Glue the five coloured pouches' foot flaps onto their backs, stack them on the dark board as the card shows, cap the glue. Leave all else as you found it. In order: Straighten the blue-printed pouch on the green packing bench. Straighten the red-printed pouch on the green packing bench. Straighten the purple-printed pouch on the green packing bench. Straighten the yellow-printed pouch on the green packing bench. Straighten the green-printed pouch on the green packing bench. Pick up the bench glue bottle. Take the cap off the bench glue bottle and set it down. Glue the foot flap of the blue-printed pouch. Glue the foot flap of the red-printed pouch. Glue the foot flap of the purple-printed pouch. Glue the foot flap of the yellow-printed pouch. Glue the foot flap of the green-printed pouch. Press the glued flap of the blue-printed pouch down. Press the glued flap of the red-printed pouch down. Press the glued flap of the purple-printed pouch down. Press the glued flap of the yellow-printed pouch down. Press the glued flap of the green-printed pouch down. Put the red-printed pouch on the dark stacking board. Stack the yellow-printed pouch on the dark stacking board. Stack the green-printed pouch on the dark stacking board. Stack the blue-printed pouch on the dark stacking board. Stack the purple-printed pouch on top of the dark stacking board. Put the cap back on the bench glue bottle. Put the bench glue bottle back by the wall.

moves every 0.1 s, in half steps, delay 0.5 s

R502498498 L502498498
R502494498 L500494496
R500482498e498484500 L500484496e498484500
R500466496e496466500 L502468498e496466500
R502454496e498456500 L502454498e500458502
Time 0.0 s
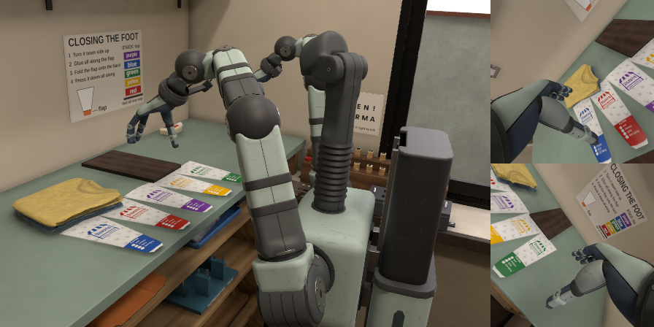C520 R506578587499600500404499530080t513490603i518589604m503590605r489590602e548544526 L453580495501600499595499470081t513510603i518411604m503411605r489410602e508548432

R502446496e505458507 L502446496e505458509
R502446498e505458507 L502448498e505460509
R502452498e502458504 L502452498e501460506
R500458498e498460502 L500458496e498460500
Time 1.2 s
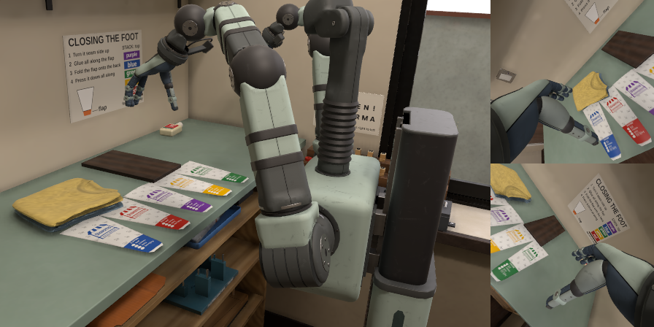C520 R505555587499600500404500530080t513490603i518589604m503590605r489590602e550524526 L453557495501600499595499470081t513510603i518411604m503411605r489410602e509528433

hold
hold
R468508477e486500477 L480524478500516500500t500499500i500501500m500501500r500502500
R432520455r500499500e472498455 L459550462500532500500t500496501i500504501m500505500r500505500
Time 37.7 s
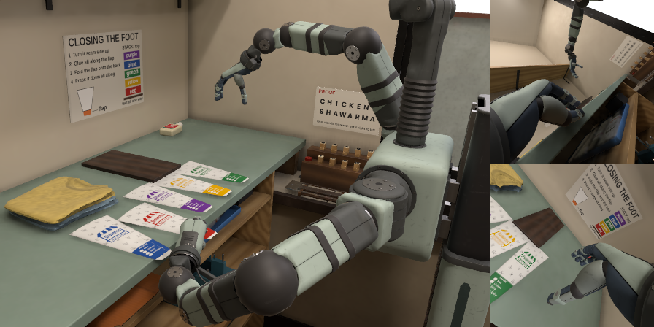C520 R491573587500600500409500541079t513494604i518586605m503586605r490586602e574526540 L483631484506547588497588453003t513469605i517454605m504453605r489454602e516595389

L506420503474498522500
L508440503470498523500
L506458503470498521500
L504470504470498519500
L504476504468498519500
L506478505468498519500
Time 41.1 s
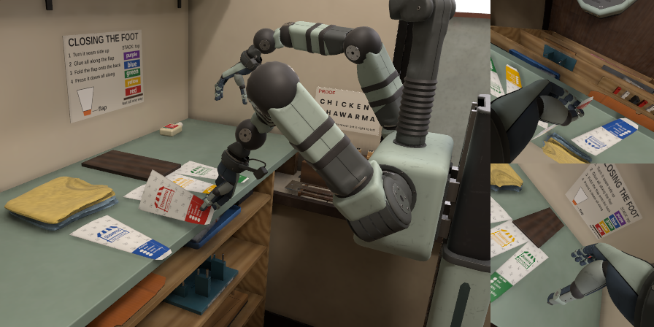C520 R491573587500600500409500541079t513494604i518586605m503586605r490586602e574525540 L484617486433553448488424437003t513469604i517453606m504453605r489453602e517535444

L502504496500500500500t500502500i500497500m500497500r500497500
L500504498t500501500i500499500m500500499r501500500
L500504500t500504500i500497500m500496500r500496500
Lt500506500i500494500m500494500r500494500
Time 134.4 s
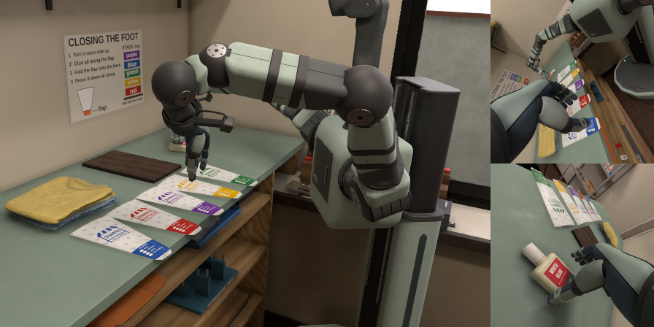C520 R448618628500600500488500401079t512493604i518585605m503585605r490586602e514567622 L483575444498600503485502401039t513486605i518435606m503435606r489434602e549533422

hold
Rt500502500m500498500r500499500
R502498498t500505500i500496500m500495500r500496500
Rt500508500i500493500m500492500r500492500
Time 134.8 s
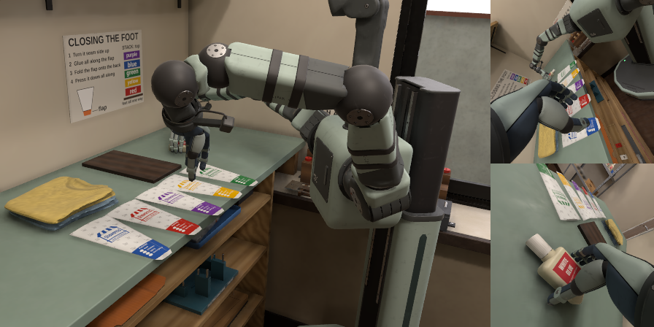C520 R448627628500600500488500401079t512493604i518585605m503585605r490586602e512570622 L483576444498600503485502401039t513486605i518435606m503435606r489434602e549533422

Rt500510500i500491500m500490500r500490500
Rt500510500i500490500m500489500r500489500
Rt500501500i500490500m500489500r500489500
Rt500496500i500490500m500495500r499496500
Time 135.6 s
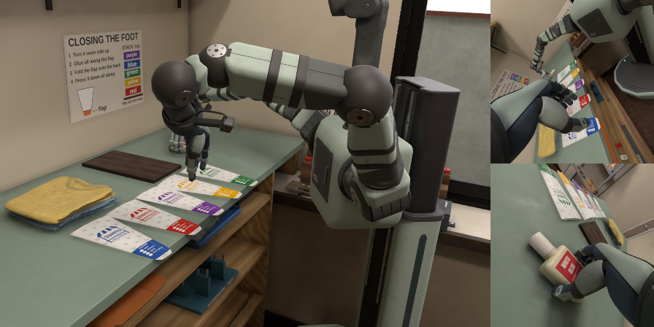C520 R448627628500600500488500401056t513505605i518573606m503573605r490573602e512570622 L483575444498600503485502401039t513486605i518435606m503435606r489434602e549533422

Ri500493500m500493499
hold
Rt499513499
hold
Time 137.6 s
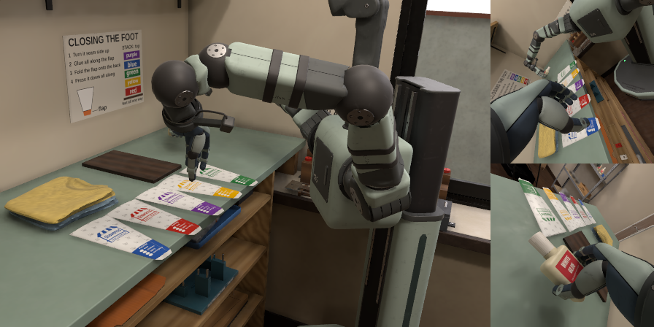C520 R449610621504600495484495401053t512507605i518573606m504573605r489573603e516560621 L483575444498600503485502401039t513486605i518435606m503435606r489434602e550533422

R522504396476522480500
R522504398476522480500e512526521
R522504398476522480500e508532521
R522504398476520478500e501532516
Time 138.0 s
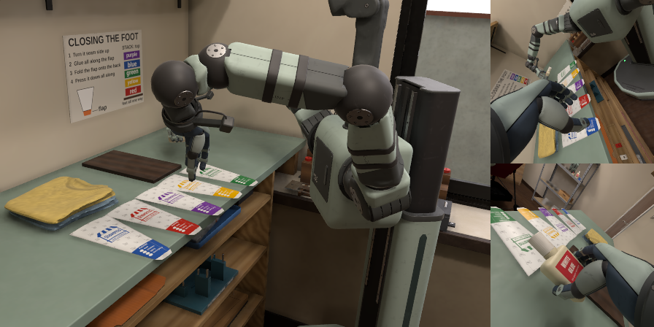C520 R454609599519595477468484407053t512506605i518572606m504573605r489573603e522555622 L483576444498600503485502401039t513486605i518435606m503435606r489434602e549533422

R522504398476520480500e493530511
R522506396476522480500e489530507
R524504398476522480500
R524506398476522480500
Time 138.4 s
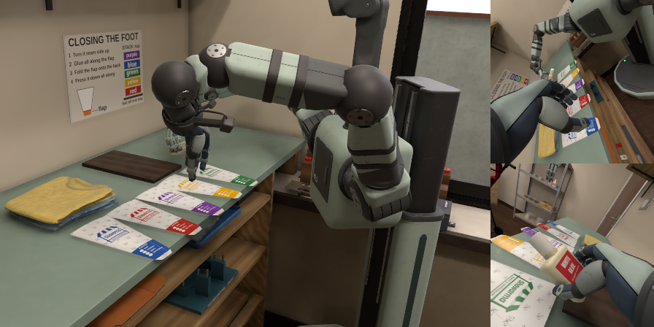C520 R458610576528586457450475417053t512506605i518572606m504572605r489573603e526558626 L483576444498600503485502401039t513486605i518435606m503435606r489434602e549533422

R522506398476522480500
R522506398476522480500t501514499
R522506396476522478500
R524506396476522478500
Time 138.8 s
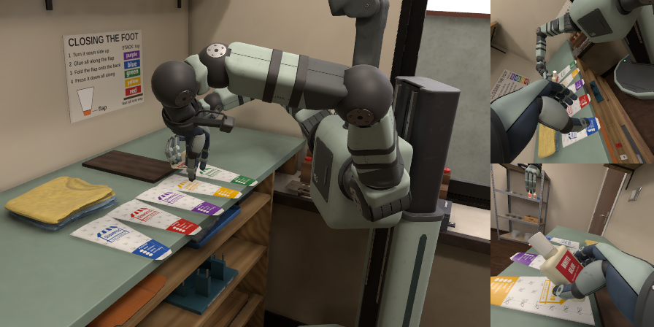C520 R463611553533572438434471431053t512506605i518572606m504572605r489573603e525564629 L483576444498600503485502401039t513486605i518435606m503435606r489434602e549533422

R524506396476524480500
R524506396476524480500 L502502504
R524506394476522480500 L497514532
R524506394476522480500 L492526562
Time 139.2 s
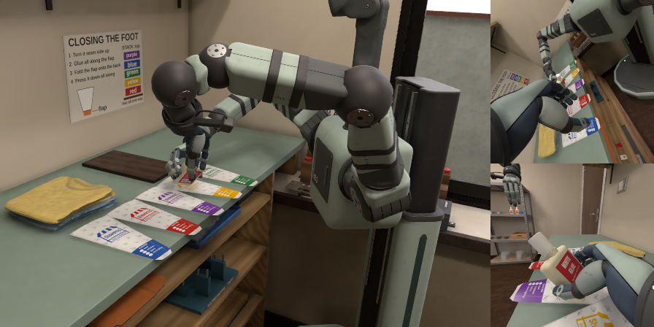C520 R468612530532554422420472447053t512506605i518572606m504572605r489573603e518567626 L483575444498600503485502401039t513486605i518435606m503435606r489434602e549533423

R522508394476522478500 L491532575
R524508396476522478500 L491532577
R526506394474522479500 L491532579
R523506402476522482500 L491530572
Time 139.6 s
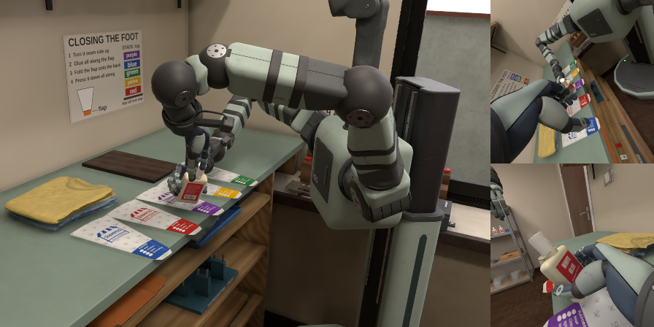C520 R472613507526535410409479466053t512506605i518572606m504572605r489573603e505570615 L483576444498600503485502401039t513486605i518435606m503435606r489434602e549533422

R516504439485514487500 L496518544
R502500502500500500500t502514499i499495500m500494500 L502498498500500500500
hold
R500498500
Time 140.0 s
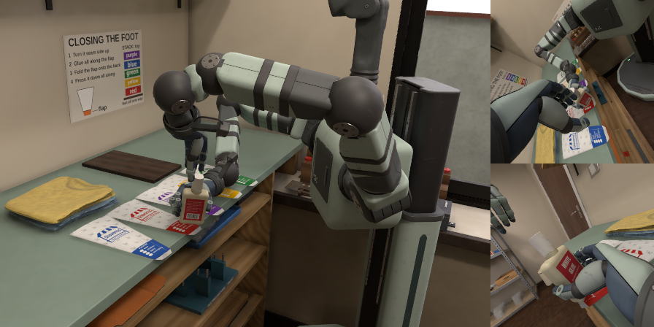C520 R477614484515515402402490483053t512506605i518572606m504572605r489573603e490580594 L481582459498600502485502401039t513487605i518435606m503435606r489434602e545537420

hold
hold
R502480502 L504480502
R502460502 L504460502
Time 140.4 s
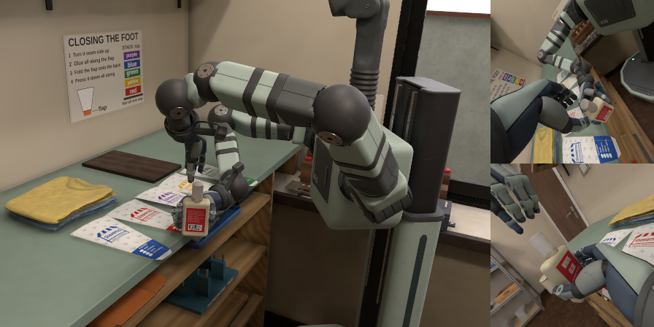C520 R479614474509506401401495491053t512506605i518572606m504572605r489573603e486588582 L480586467498600502485502401039t513487605i518435606m503435606r489434602e542539420

R504454502 L504452502
R504458502 L504458502
R500474502 L502474502
hold
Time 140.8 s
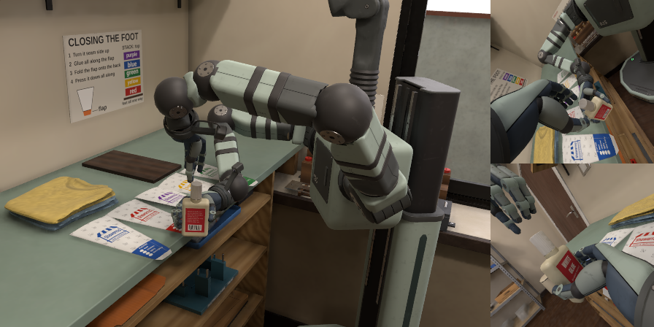C520 R479614473509506401401495491053t513506605i517572606m503572606r489573603e486588582 L480586466498600502485502401039t513487605i518435606m503435606r489434602e542539420

R502498500t499514499i501495500m500494499
hold
hold
hold
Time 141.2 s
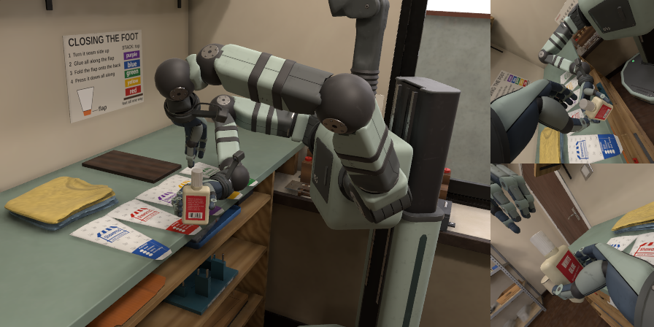C520 R479606473509506401401495491053t513506605i517572606m503572606r489572603e487580584 L480577467498600502485502401039t513487605i518435606m503435606r489434602e543536423

R502500504
R502500504
hold
hold
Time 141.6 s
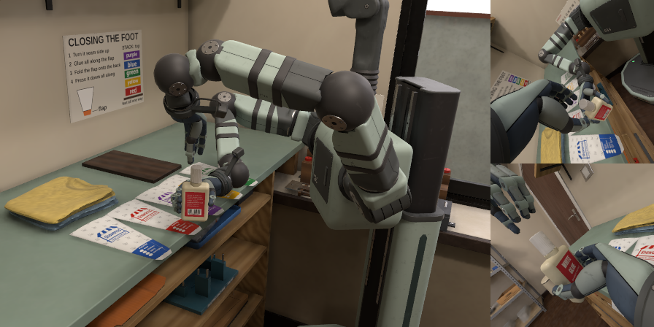C520 R479605473509506401401495491053t512506605i518572606m503572606r489573603e487579584 L480576467498600502485502401039t513487605i518435606m503435606r489434602e543535424

hold
B499505495
B497514488
B494524479
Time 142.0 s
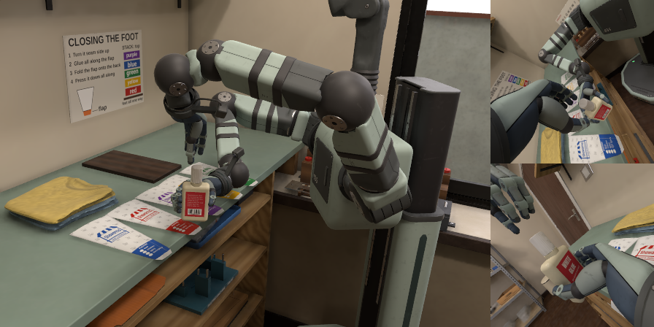C520 R479605474509506401401495491053t512506605i518572606m503572606r489573603e487579584 L480576467498600502485502401039t513487605i518435606m503435606r489434602e543535424

B492534472
B490543464
B489550458
B488555452
B488561447
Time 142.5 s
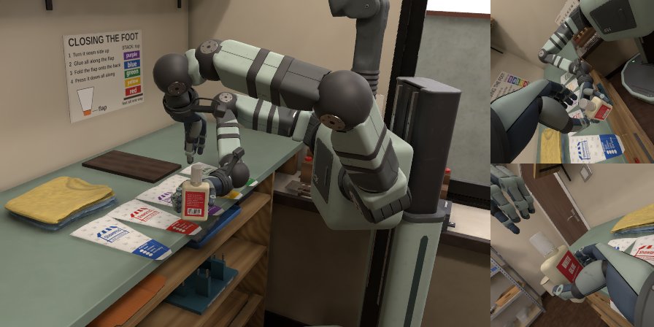C520 R479605474507505400400495492053t512506605i518572606m503572606r489573603e490579583 L479576467498600502484502401039t513487605i518435606m503435606r489434602e543535422

B487565444
L502500496 B486567444
B486567444
B487566444
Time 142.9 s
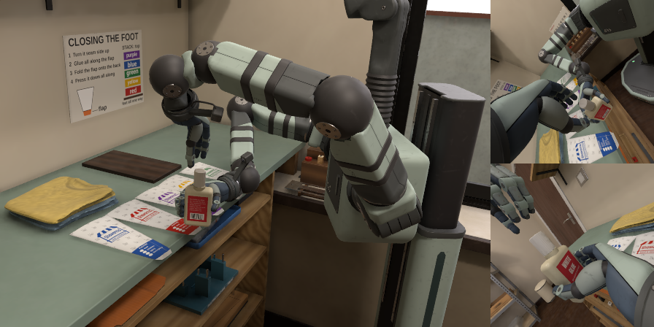C520 R481605467497506400400495502053t512506605i518572606m503572606r489573603e503579576 L481576460498600502474502404039t513487605i518435606m503435606r489434602e539535410

B488563446
B488557450
B489552455
B490545462
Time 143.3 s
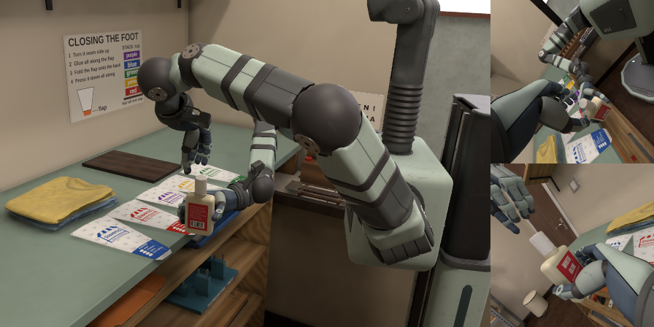C520 R483605458481506402402495519053t512506605i518572606m503572606r489573603e522579562 L482576451499600503458502409039t513487605i518435606m503435606r489434602e531535392

B492537468
B493527476
B495519484
B498509493
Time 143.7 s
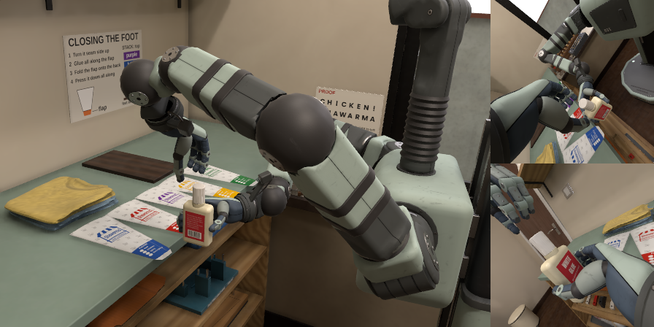C520 R483605448465506406406495535053t512506605i518572606m503572606r489573603e539579545 L481576441499600503444502417039t513487605i518435606m503435606r489434602e519535376

hold
hold
hold
hold
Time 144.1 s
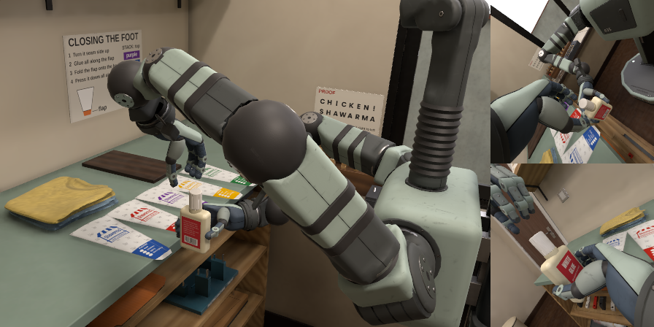C520 R482605443456506410410495544053t512506605i518572606m503572606r489573603e548579533 L479576436500600503436502423039t513487605i518435606m503435606r489434602e511535367

hold
hold
hold
R495538487496504500500 L505540507
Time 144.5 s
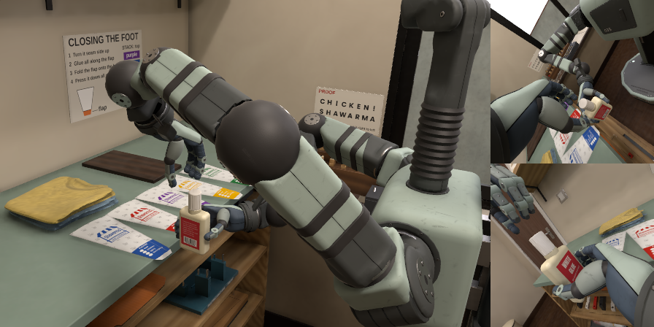C520 R482605443455506411411495545053t512506605i518572606m503572606r489573603e549579531 L479576436500600503435502424039t513487605i518435606m503435606r489434602e510535366

R488572475492506497500 L507576513
R490558479494506497500 L501560508
R499518492 L502518502502500500500
hold
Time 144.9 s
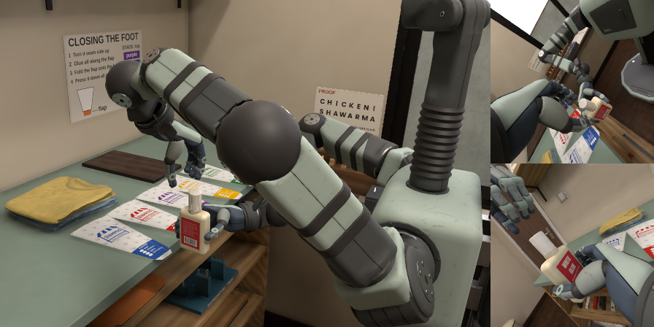C520 R482605442455506411411495545053t512506605i518572606m503572606r489573603e548579531 L479576436500600503435502424039t513487605i518435606m503435606r489434602e510535366

hold
hold
hold
R498498502 L500500500
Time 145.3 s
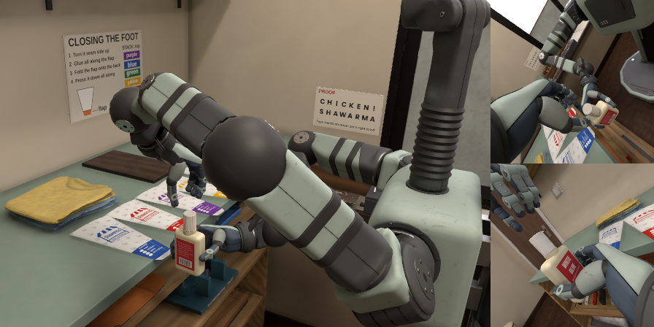C520 R480615439452504412412498548053t512506605i518572606m503572606r489573603e543590526 L479587437500600503435502424039t513487605i518435606m503435606r489434602e507539364

L500500500
hold
R502498500
Rt501514499i499494500r501497499
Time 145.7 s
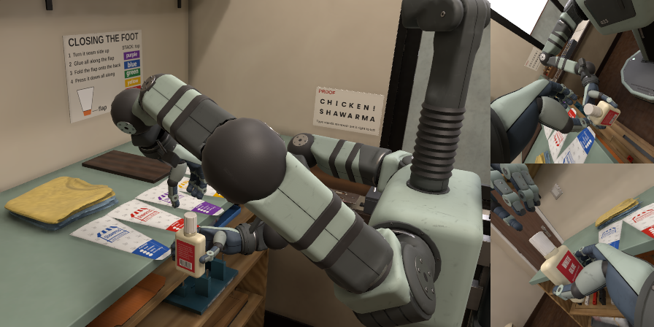C520 R481615439452503413412498548053t512506605i518572606m503572606r489573603e543591526 L480587437499600504435502424039t513487605i518435606m503435606r489434602e507540363

hold
L502506500
L504520500
L504530500502500498500
L504534502
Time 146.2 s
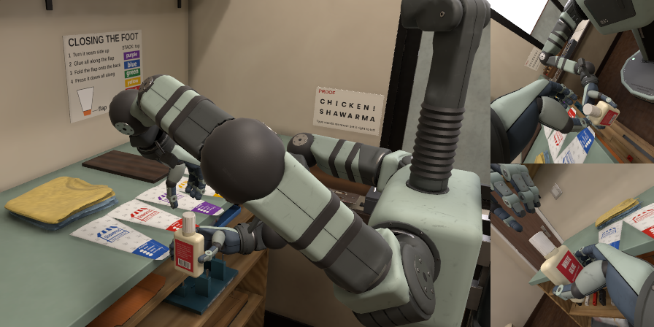C520 R480615439452503413412498548053t512506605i518572606m503572606r489573603e543591526 L480587437500600504435502424039t513487605i518435606m503435606r489434602e506540363

L506534503502502498500
L506534503
L504524502502500500500
L504510500
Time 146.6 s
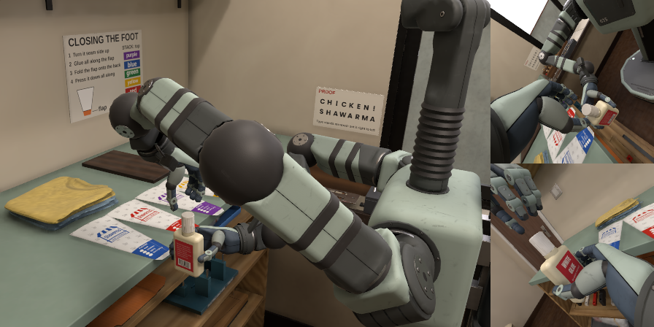C520 R480615439452503413412498548053t512506605i517572606m503572605r490572602e543590526 L480589437500600504435503424039t513487605i518435606m503435606r489434602e506541363

hold
hold
Lt500496500i500504500m500504500r500503500
Lt500492500i500508500m500508500r500507500
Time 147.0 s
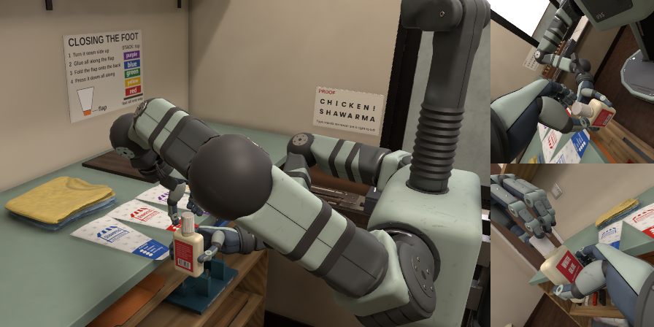C520 R480615439452503413412498548053t512506605i517572606m503572605r490572602e543590526 L480597438501600505434505425039t513487605i518435606m503435606r489434602e503544361

Ri500495500m501494499r500496500 Lt500489500i500510500m500510500r500510500
Lt500489500i500509500m500508500r500511500
Lt501492498i500505499m500503499
Lt502483494i499510497m501505498r500505500
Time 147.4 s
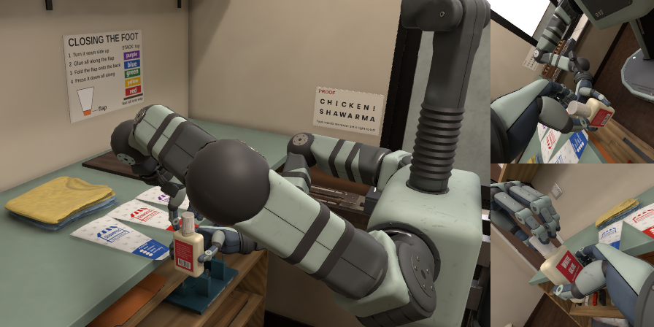C520 R480615439452503413412498548053t512506605i517572606m503572605r490572602e543590526 L481598438501600506435505425039t513487605i518435606m503435606r489434602e503545360

Lt503474488i499516493m501508496r500503500
Lt503473488i499518493m501509496
Li499519493m500510496r500502500
hold
